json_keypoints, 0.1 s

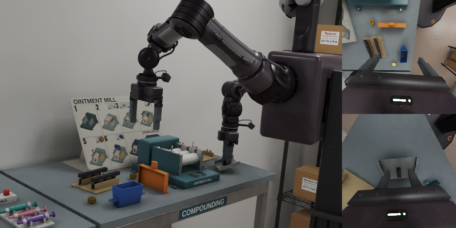R 390 -237 51, 0 0 -100, -66 75 0, 50. L 459 270 252, 0 0 -100, -96 27 0, 110. Base. Camera -428 1528 549, 52 -84 -17, -84 -54 8
{"right": {"points": [390.2, -236.6, 171.4, 413.6, -262.9, 51.5, 367.2, -210.4, 51.4]}, "left": {"points": [458.9, 270.8, 371.8, 396.1, 287.6, 251.8, 521.4, 253.0, 251.8]}, "base": [0.0, 0.0, 0.000]}

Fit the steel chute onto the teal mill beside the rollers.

{"right": {"points": [390.5, -236.1, 164.6, 413.8, -262.4, 44.6, 367.4, -209.9, 44.5]}, "left": {"points": [458.6, 270.9, 371.8, 395.9, 287.7, 251.8, 521.2, 253.2, 251.9]}, "base": [0.1, 0.0, 0.000]}
